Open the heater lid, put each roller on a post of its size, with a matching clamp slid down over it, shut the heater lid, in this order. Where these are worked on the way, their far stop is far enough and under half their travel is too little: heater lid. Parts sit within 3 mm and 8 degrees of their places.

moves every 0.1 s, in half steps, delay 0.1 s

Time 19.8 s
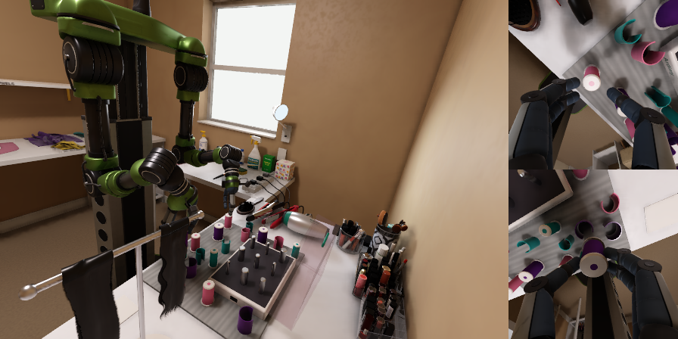C518 R462603403499600499425499434030t500475645i512523646m488523647e385584432 L488618471500600500529500404038t500529646i512473647m488473647e417583541

R640480532
R640486532500500498500
R639492530498500500500
R635496531
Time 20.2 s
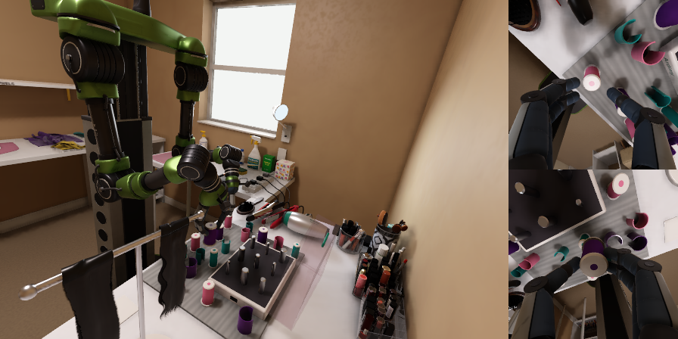C518 R484601408498600499425498434030t500475645i512523646m488523647e402581426 L488618472500600500529500404038t500529646i512473647m488473647e417583541

R618504526
R597510522
R563520515
R533526509
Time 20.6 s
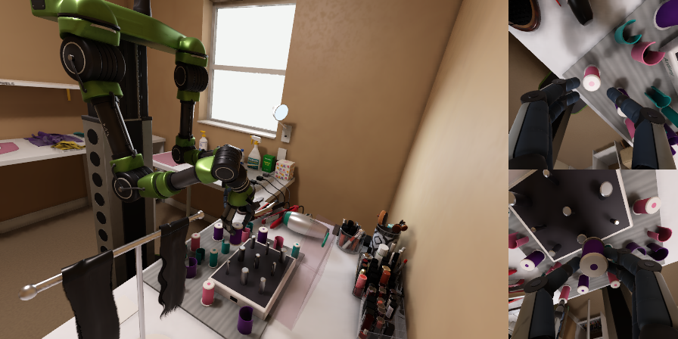C518 R502601412497600499425497434030t500475645i512523646m488523647e414577424 L488618472500600500529500404038t500529646i512473647m488473647e417583541

R511522504
R502514502
hold
hold
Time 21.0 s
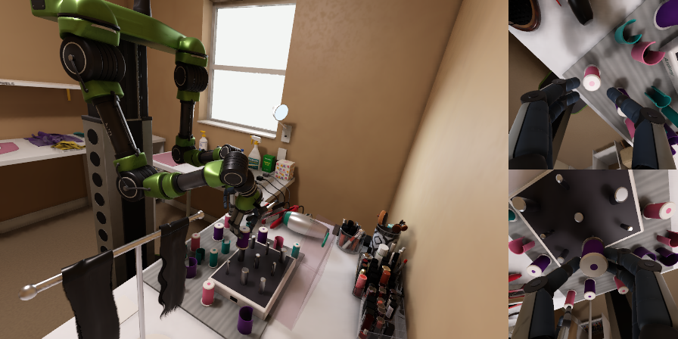C518 R505605412498600499425498434030t500475645i512523646m488523647e414577424 L487618472500600500529500404038t500529646i512473647m488473647e417583541

hold
hold
R498504500500500498500
R498510500501500496500
R498516500
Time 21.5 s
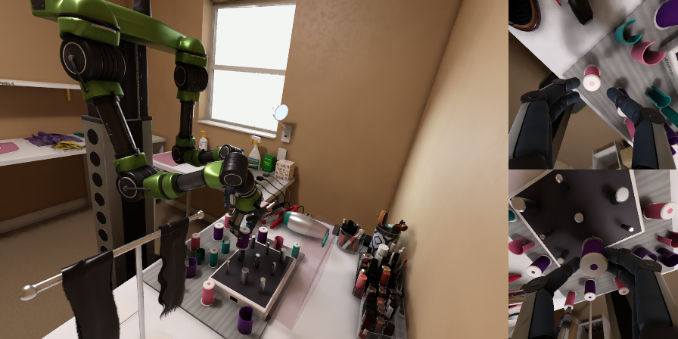C518 R505605412498600499425498434030t500475645i512523646m488523647e414577424 L488618472500600500529500404038t500529646i512473647m488473647e417583541

R498522500 L498502500
R498528500 L498516502
R498536500 L500530502
R498546500 L498542502
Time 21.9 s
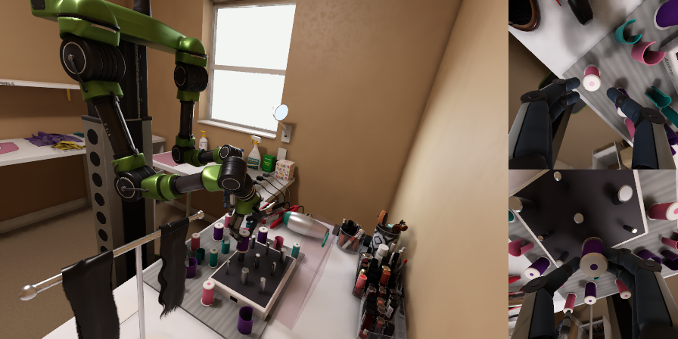C518 R505609412500600499425500434030t500475645i512523646m488523647e412578425 L488619472500600500529500404038t500529646i512473647m488473647e417583542

R498554500 L500546502t500495500i500504500m500504500
R498550500 L498542502i500505500m500505500
R498540500 L498534502t500495500
R498526500 L498522500t500495500i500505500m500505500
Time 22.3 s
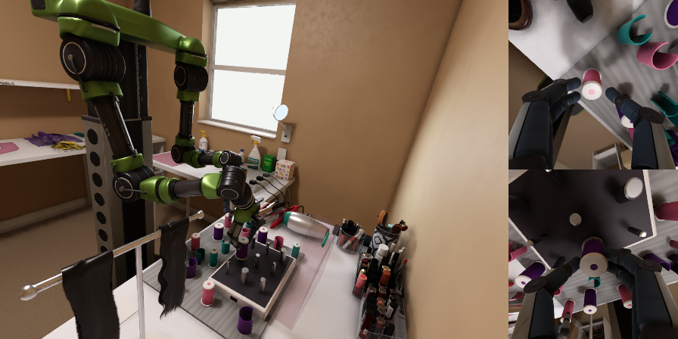C518 R505617412500600499425499434030t500475645i512523646m488523647e411578425 L488626472500600500529500404031t500525646i512476647m488476647e416583542

R498516500t500508498i500493499m500493498 Lt500495500i500505500m500505500
Rt500503499i500498499m500498499 L498504500t500495500i500505500m500505500
Rt500499500i500501500m500501500 Lt500498500i500501500m500501500
Rt500498500i500502500m500502500 Lt500494498i500504499m500504499
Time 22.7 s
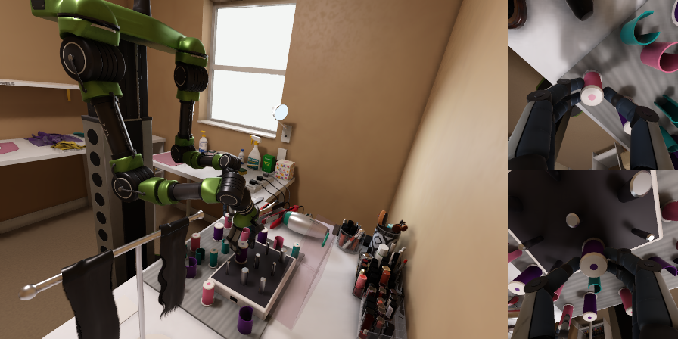C518 R505619412500600499425500434031t500475645i512523647m488523647e410579425 L488628472500600500529500404025t500521646i512479647m488479647e416583543

Rt500497500i500503500m500503500 Lt500490496i500507497m500507497
Lt500489495i500508497m500508497
Rm500502500 Lt500489496i500509497m500509497
Ri500502500m500502500
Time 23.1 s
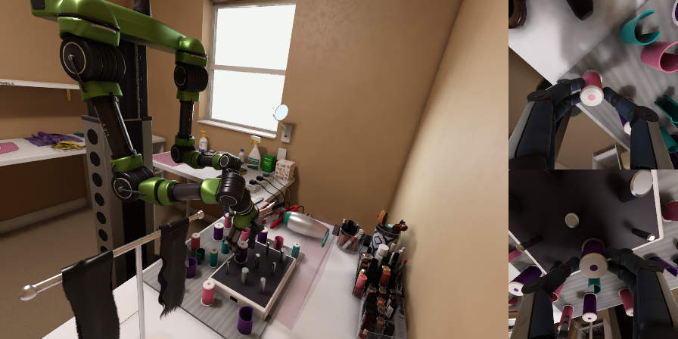C518 R505620412500600499425499434037t500472645i512526647m488526647e410579425 L488628472500600500529500404023t500520645i512480646m488480646e416583543

L498498500
L498486500
R498494502 L500470500
R498476502 L505438493
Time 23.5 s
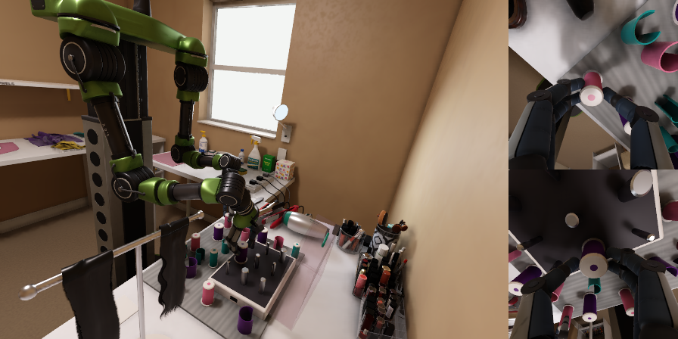C518 R505620412500600499425500434039t500472645i512528647m488527647e410579425 L488627472500600500529500404023t500520645i512480646m488480646e416583542

R498456500 L509412484
R498434500 L522396461
R493426497500502500500t500496500i500504500m500504500 L538394439
R473432489500510500500t500493500i500506500m500507500 L554406415502500502500
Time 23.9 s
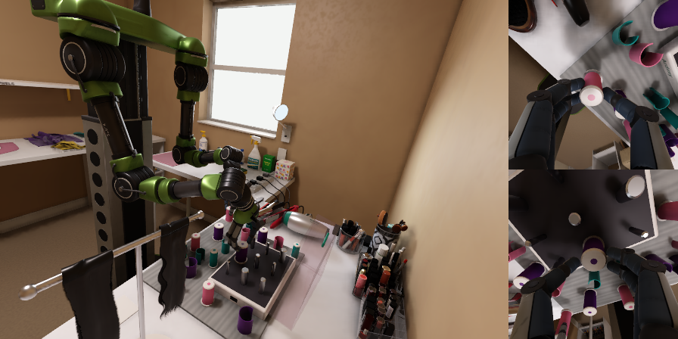C518 R505613412500600499425500434039t500471645i512528647m488527647e412578425 L490615469500600500529500404023t500520645i512480646m488480646e422584537

R448450478500520500500i500506500m500506500 L564422398
R415468467500532500500 L568440387
R393482457500542500500 L571454381
R382492453500550500500 L572468378502500500500
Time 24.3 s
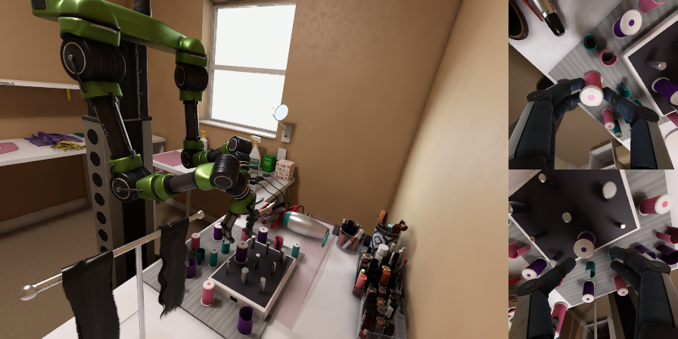C518 R497606409500600499418500442051t500465645i512533647m488533647e404581426 L500604453499600501529501404023t500520645i512480646m488480646e439582522

R380500454500552500500 L572478378
R382508453500552500500 L567492392
R384514455500552502500 L557504410
R384520455500552502500 L539518441
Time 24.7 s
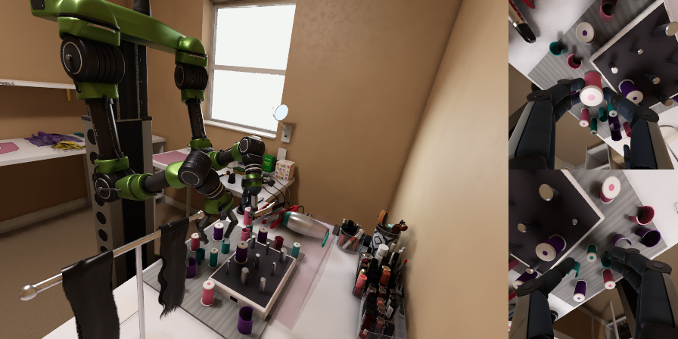C518 R479606401501600500406500466052t500465645i512534647m488534647e388583430 L511601435499600502529503404023t500520645i512480646m488480646e451575507

R385526457500552500500 L520526467
R387538459500552500500 L508524488
R394548461500548500500
R416552469498540500500
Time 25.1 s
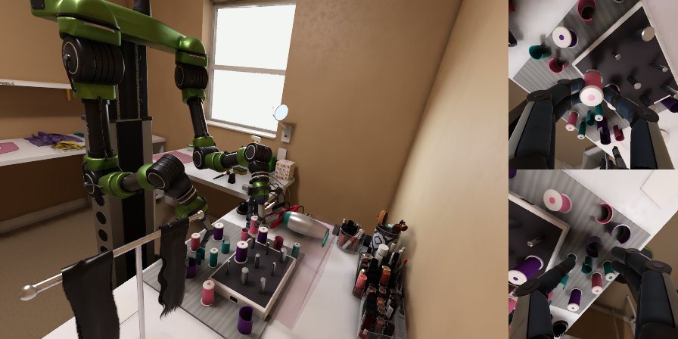C518 R461610394501600500400501494052t500465645i512534647m488534647e374583439 L514604429499600502529502404023t500520645i512480646m488480646e453574505

R440548478498530500500
R465534487
R482520494
hold
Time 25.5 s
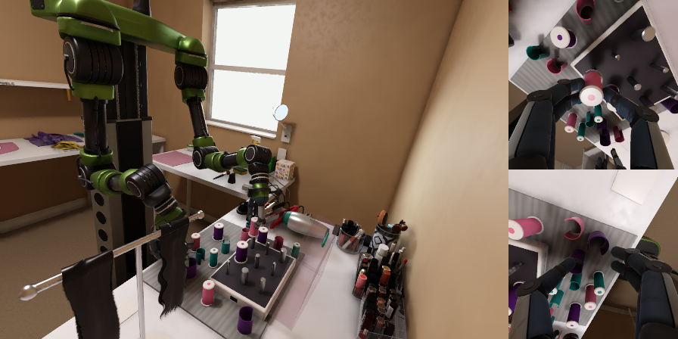C518 R452618391501600500400500509052t500465645i512534647m488534647e368582444 L515605429499600502529502404023t500520645i512480646m488480646e453574505

hold
hold
hold
R497514503 L498504500500500502500
R495528503 L500510500
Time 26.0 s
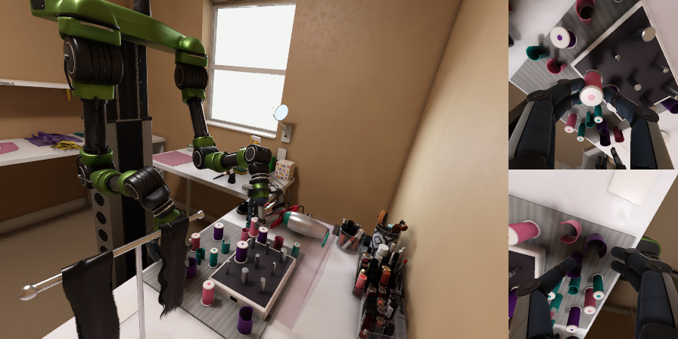C518 R452618390500600500401500510052t500465645i512534647m488534647e368582444 L515605429499600502529502404023t500520645i512480646m488480646e453574505

R493544504 L500516500
R492552502 L500520502
R494550501500502500500 L500528502
R496546501t500504500i500496500m500496500 L498536502498500500500
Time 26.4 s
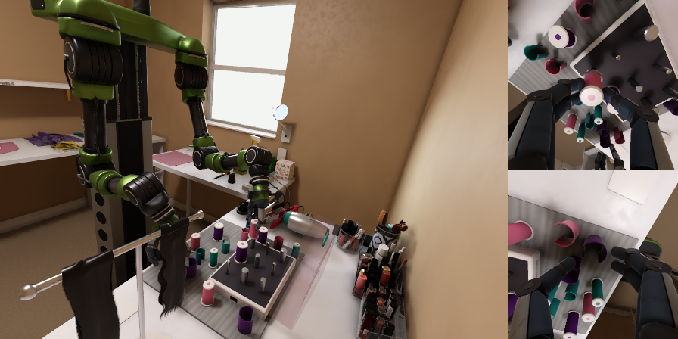C518 R451625390500600500401500510052t500465645i512534647m488534647e366582446 L515607429498600502529503404023t500520645i512480646m488480646e453574505

R498536502t500505500i500495500m500495500 L498548502
R498530502500500500500i500495500m500495500 L498554502
Rt500505500i500495500m500495500 L498550502
Rt500504500i500495500m500495500 L498538502
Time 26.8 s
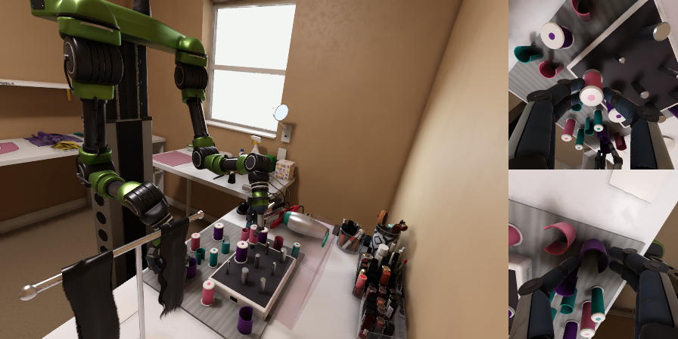C518 R451631390500600500401500511043t500469645i512530647m488529647e366582446 L515615429498600502529502404023t500520645i512480646m488480646e452575506

Rt500504500i500495500m500495500 L498524500
Rt500499500i500495500m500495500 L498514500t500493498i500507498m500507498
R500488500t500502500i500498500m500498500 L498508500t500498499i500502499m500502499
R500472502500498500500t500507499i500496499m500496499 Lt500501500i500499500m500499500
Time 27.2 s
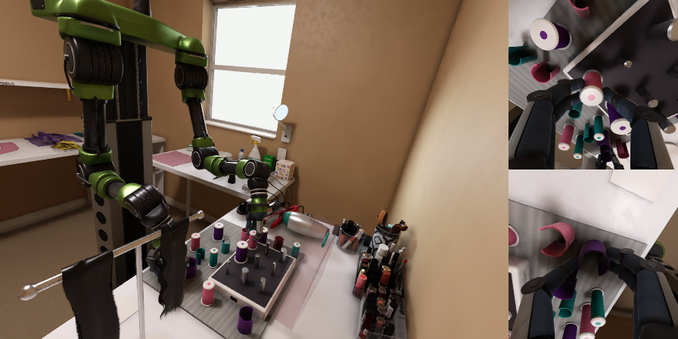C518 R451632391500600500401500511038t500471645i512526647m488525647e366582446 L515619429498600502529502404023t500520645i512480646m488480646e452575507

R507440503500492500500t500512497i500494498m500494498 Lt500502500i500498500m500498500
R514412507500484500500t500512497i500493498m500493498 L498496502t500503500i500497500m500497500
R536394515500474500500t500512497i500491498m500491498 L498478502
R558390524498466502500t500511497i500490497m500490497 L500460502500502500500
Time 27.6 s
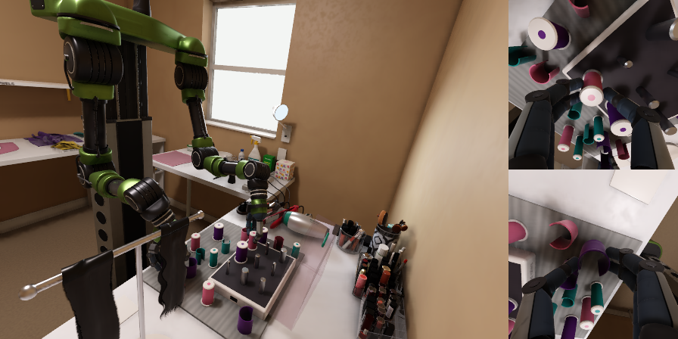C518 R452623391500600500400500506035t500473645i512526647m488526647e368582444 L515619429498600502529502404028t500523645i512477646m488477646e452575507

R583398536498458502500 L513448501500508498500t500502500
R601412544500454502500 L529448502499516496500i500499500m500499500
R615428549500452502500 L552460505498528492500
R621444552500452502500 L573472507498538490500
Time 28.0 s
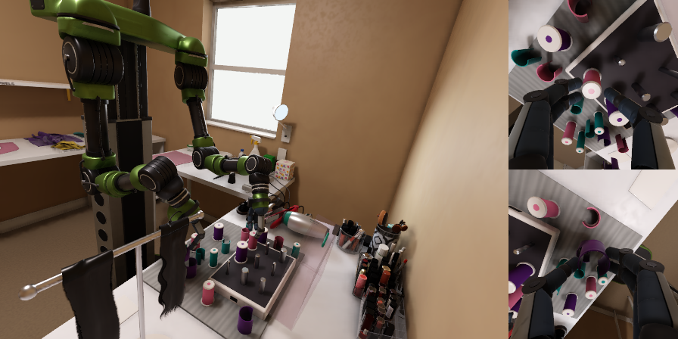C518 R465608396499600499401499484035t500473645i512526647m488525647e381584434 L517612429499600501524501403032t500525645i512476646m488476646e454574505

R628456555500452500500 L586484508498544488500
R630466556500452500500 L590492508497548486500
R633476558502454500500 L590498508497550484500
R629486557502458500500 L588502508497552484500
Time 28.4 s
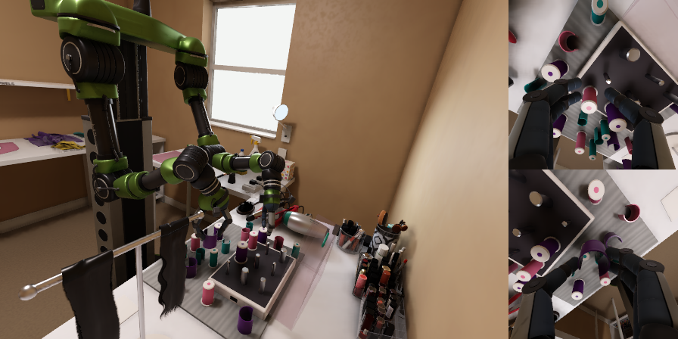C518 R482602403498600499407498463035t500473645i512526646m488525647e395583428 L528610429505600500505500400032t500525645i512476646m488476646e461570503

R615496549502464500500 L588508508497552484500
R595506541500472500500 L588514508497552484500
R563518528500482500500 L586522508495550485500
R534526517500490498500 L581528507495546487500
